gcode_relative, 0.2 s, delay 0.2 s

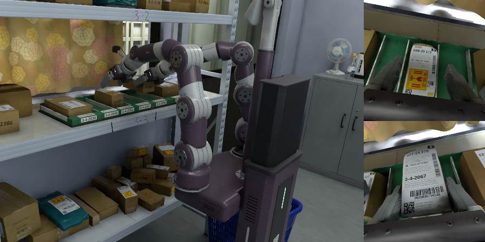R 540 -30 630, 84 1 -55, 0 -100 -2, 76. L 564 130 640, 76 -1 -65, -2 -100 -2, 79. Base. Camera -564 1040 956, 60 -74 -31, -76 -64 7

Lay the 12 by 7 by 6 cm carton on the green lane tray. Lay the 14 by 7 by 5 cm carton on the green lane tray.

T1 G91 G1 X0.0 Y0.0 Z0.0 A0.0 B0.0 C0.0 S65.6
T2 G91 G1 X-7.5 Y-3.3 Z10.5 A2.9 B-7.4 C-3.0 S79.0
